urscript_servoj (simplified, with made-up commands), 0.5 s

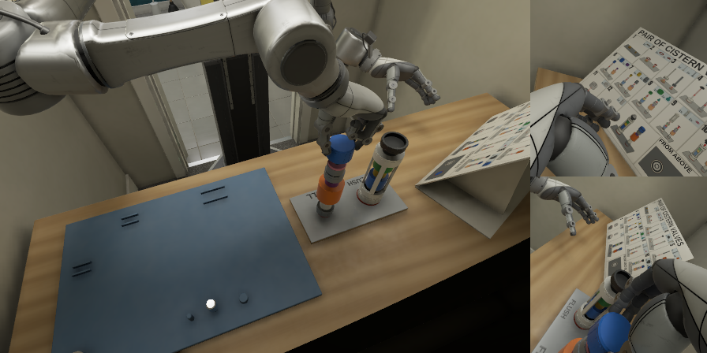R joints 73 41 -66 113 86 -57 -5, 558 41 244, 0 0 -100, 2 100 0, 40, tips 14 21 134, 26 78 136, 7 77 136, -11 47 60. L joints -32 18 -20 132 -54 -60 141, 399 361 133, 89 -6 -46, -7 -100 0, 104, tips 9 10 133, 25 -112 135, 6 -113 135, -11 -113 131. Torso joints 784. Base. Camera 845 -191 600, -59 18 -79, 33 94 -3
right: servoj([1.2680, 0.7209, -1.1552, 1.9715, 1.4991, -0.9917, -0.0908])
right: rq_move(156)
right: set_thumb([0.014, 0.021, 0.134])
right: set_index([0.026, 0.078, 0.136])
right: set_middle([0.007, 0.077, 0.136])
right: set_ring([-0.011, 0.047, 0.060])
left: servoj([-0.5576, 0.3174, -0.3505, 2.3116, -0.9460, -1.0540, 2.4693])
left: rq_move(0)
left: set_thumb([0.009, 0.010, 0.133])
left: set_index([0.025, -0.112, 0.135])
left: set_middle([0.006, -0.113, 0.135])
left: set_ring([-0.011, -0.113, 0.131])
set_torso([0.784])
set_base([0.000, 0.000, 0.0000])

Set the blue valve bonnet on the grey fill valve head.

right: servoj([1.2526, 0.7140, -1.1646, 1.9643, 1.4808, -0.9826, -0.0962])
right: rq_move(191)
right: set_thumb([0.015, 0.036, 0.131])
right: set_index([0.025, 0.070, 0.134])
right: set_middle([0.007, 0.070, 0.134])
left: set_middle([0.007, -0.113, 0.135])
set_base([0.000, 0.000, -0.0001])
